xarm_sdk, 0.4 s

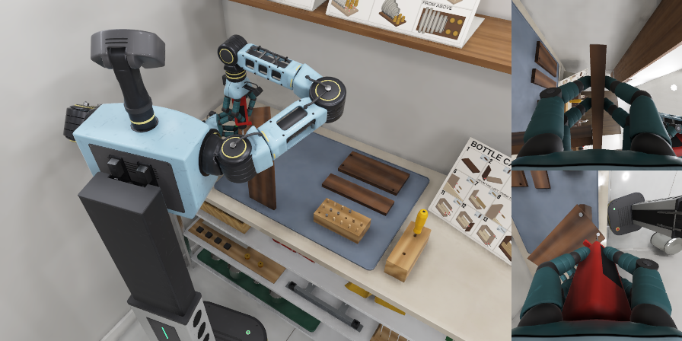R 364 -108 447, 0 0 -100, -96 27 0, 16, tips 19 -16 129, 19 16 129, -19 18 130, -19 -18 130. L 517 -28 280, 43 -90 10, -4 9 100, 9, tips 19 12 130, 19 -12 130, -19 -12 130, -19 13 130. Base. Camera -614 -623 1291, 63 32 -71, 37 -92 -8
right.set_servo_cartesian([364.4, -107.7, 447.3, 179.8, 0.1, -105.9])
right.set_gripper_position(120)
right.move_thumb(18.6, -15.9, 128.9)
right.move_index(18.6, 16.1, 129.2)
right.move_middle(-18.6, 18.5, 129.6)
right.move_ring(-18.6, -18.2, 129.6)
left.set_servo_cartesian([517.5, -28.4, 279.6, 84.3, 0.5, 25.7])
left.set_gripper_position(65)
left.move_thumb(18.8, 12.3, 130.1)
left.move_index(18.6, -12.4, 130.1)
left.move_middle(-18.6, -12.1, 130.1)
left.move_ring(-18.6, 12.5, 130.0)
base.move(0.0, 0.0, 0.0)

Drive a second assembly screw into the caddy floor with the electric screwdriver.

right.set_servo_cartesian([364.6, -107.9, 447.4, 179.8, 0.2, -105.9])
right.set_gripper_position(2)
right.move_thumb(16.9, 11.5, 114.5)
right.move_index(22.6, -27.9, 91.2)
right.move_middle(-14.6, -27.5, 94.6)
right.move_ring(-14.6, 26.8, 94.5)
left.set_servo_cartesian([529.7, -40.6, 281.0, 84.7, 0.4, 20.3])
left.set_gripper_position(0)
left.move_thumb(18.8, -19.0, 109.5)
left.move_index(17.6, 30.0, 97.8)
left.move_middle(-19.6, 31.0, 95.1)
left.move_ring(-19.6, -32.3, 89.2)
base.move(0.2, 0.1, 0.0)
